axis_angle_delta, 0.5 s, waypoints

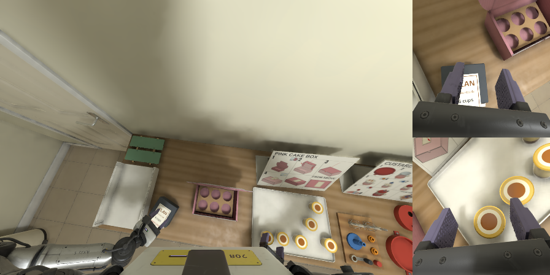R -23 -329 108, 65 -50 -57, -68 -72 -14, 80. L 102 212 202, 52 -49 -71, -69 -73 0, 50. Base. Head 0 69. Camera 216 0 932, 36 0 -93, 0 -100 0

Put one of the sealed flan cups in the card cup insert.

right position: 0.6 -0.4 -4.9; rotation: 0.04 1.00 -0.02 0.1
left position: 0.0 0.0 0.0
base: 0.0 0.0 0.0
